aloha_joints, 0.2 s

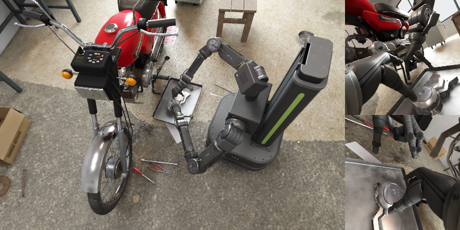R joints 107 22 -146 95 74 -5 38, 537 -73 145, 0 0 -100, 62 79 0, 57, tips 14 -8 104, 13 88 104, 5 37 63, -8 34 55, -18 33 50. L joints 25 38 -51 110 30 -16 27, 503 7 187, 34 -60 -73, -64 42 -65, 81, tips 12 10 103, 20 -89 104, 5 -90 105, -8 -34 56, -18 -33 50. Torso joints 12. Base. Camera 94 715 1551, 26 -40 -88, -90 -42 -7
[0.432, 0.655, -0.886, 1.914, 0.519, -0.286, 0.469, 1.00, 0.012, 0.010, 0.103, 0.020, -0.089, 0.104, 0.005, -0.090, 0.105, -0.008, -0.034, 0.056, -0.018, -0.033, 0.050, 1.872, 0.382, -2.544, 1.664, 1.294, -0.096, 0.664, 0.71, 0.014, -0.008, 0.104, 0.013, 0.088, 0.104, 0.005, 0.037, 0.063, -0.008, 0.034, 0.055, -0.018, 0.033, 0.050, 0.012, 0.000, 0.000, 0.000]

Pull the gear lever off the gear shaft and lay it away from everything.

[0.432, 0.654, -0.886, 1.914, 0.519, -0.286, 0.468, 1.00, 0.012, 0.006, 0.104, 0.020, -0.086, 0.105, 0.005, -0.087, 0.105, -0.008, -0.033, 0.056, -0.018, -0.033, 0.051, 1.868, 0.394, -2.533, 1.669, 1.282, -0.099, 0.666, 0.69, 0.013, -0.003, 0.105, 0.013, 0.086, 0.105, 0.005, 0.037, 0.063, -0.008, 0.034, 0.056, -0.018, 0.033, 0.050, 0.012, 0.000, 0.000, -0.001]
